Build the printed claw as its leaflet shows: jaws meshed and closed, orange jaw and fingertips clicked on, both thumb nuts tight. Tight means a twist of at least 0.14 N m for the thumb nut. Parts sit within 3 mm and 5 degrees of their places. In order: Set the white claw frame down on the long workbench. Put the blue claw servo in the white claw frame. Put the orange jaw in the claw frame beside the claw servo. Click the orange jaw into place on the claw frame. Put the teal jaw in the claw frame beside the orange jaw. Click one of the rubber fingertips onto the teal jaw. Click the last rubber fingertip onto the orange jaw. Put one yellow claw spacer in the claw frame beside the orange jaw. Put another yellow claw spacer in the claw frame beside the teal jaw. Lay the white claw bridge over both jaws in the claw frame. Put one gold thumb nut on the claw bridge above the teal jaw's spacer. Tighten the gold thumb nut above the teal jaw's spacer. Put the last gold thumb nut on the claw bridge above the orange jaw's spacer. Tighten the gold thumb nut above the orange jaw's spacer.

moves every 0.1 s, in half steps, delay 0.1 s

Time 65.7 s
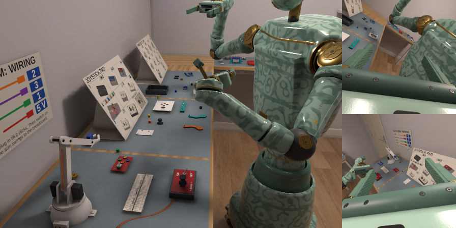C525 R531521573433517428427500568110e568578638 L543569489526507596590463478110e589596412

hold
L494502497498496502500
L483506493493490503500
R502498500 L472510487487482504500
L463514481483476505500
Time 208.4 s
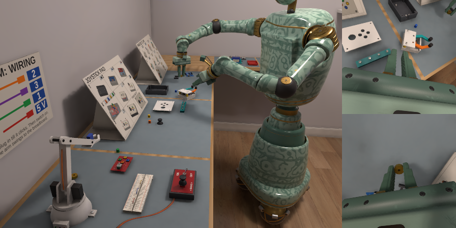C525 R517626675499600500408499460020e575552715 L531612588444561556571500570012e617589512

R493482393498494500500 L495532540507500507500
R493484391498494500500 L496516522
R493484393 L499504508502498502500
R493484393500494502500
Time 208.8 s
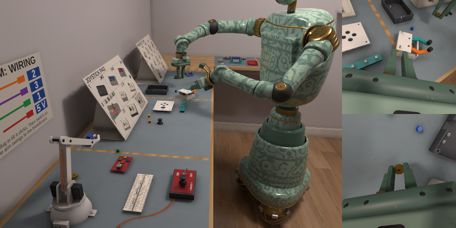C525 R515622652500600500410500456020e567551701 L529620597441555559571500571012e618596519

R495486395500492502500
R493492395500494500500
R492496399500494500500
R495502416
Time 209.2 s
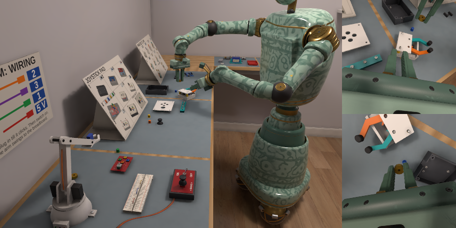C525 R514619628500600500412500452020e562551681 L529620597440555559570500571012e618597520

R496504434498496502500
R498502465 L502498500
R500500490
R500500500500500502500
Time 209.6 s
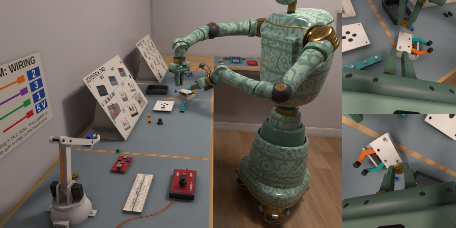C525 R513620613500600500414500449020e561553667 L529620597440555559570500571012e618597519

hold
R502498500
R504500501 L497500504
R509504496 L482502521
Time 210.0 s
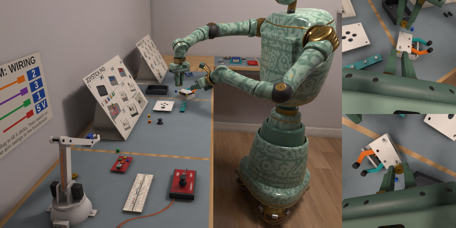C525 R513620613499600500414499449020e561553667 L529620597440555559570500571012e618597519

R512510492 L468506541500502500500
R509512494 L468510539
R505510497 L479512525500500502500
R502506498 L489516514500500502500
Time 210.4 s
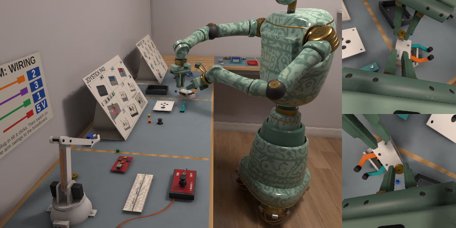C525 R514622612499600500414499449020e561554667 L524621604441555559571500571012e613596527

L497518508
L499516504
L500510500
L502504500
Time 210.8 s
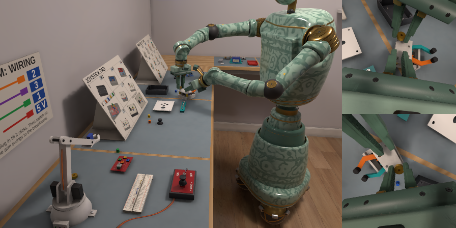C525 R514623612499600500414499449020e561554667 L522625606441555559571500571012e613597530

L502502500
hold
hold
hold
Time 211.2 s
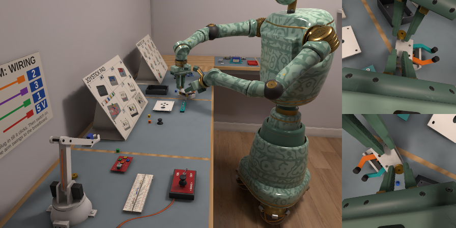C525 R514623612499600500414499449020e561554667 L522626606441554559571500571012e613597530

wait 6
R500502502
R499504504
R501504504
R501504504
R502504502
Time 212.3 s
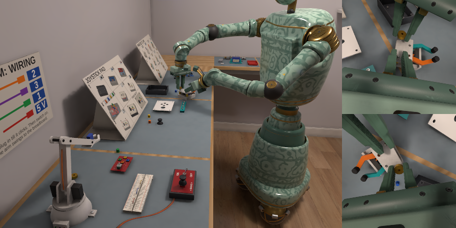C525 R514624612499600500414499449020e561555667 L522626606441554559571500571012e613597530

R500504500
R500504500
R502504498
R502504500
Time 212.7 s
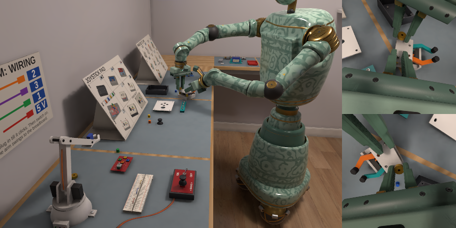C525 R514625613499600500414499449020e561556667 L522626606441554559571500571012e613597530

R502504500
R500508500
R500508500
R502498500
